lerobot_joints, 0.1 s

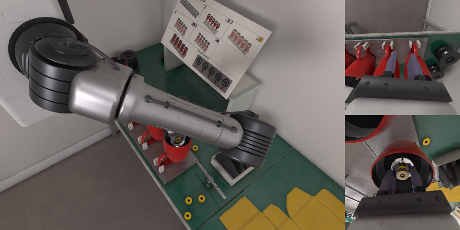R joints 63 41 -117 113 48 -61 14, 329 -187 951, 0 0 -100, 96 -27 0, 36. L joints 48 76 -115 136 27 -59 68, 169 330 1000, 0 0 -100, 23 97 0, 28. Torso joints 592. Base. Camera 22 -568 1691, 37 51 -78, 81 -59 0
{"right_j1.pos": 62.8, "right_j2.pos": 41.4, "right_j3.pos": -117.5, "right_j4.pos": 113.5, "right_j5.pos": 48.1, "right_j6.pos": -61.0, "right_j7.pos": 14.3, "right_grip.pos": 39, "left_j1.pos": 48.0, "left_j2.pos": 76.3, "left_j3.pos": -115.5, "left_j4.pos": 136.5, "left_j5.pos": 27.1, "left_j6.pos": -59.4, "left_j7.pos": 68.5, "left_grip.pos": 30, "t1.pos": 592.3, "forward.pos": 0.0, "left.pos": 0.0, "turn_left.pos": 0.0}

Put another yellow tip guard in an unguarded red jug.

{"right_j1.pos": 64.3, "right_j2.pos": 43.1, "right_j3.pos": -117.1, "right_j4.pos": 116.4, "right_j5.pos": 48.9, "right_j6.pos": -62.5, "right_j7.pos": 14.4, "right_grip.pos": 39, "left_j1.pos": 48.0, "left_j2.pos": 76.2, "left_j3.pos": -115.5, "left_j4.pos": 136.5, "left_j5.pos": 27.1, "left_j6.pos": -59.4, "left_j7.pos": 68.5, "left_grip.pos": 30, "t1.pos": 592.4, "forward.pos": 0.0, "left.pos": 0.0, "turn_left.pos": 0.0}
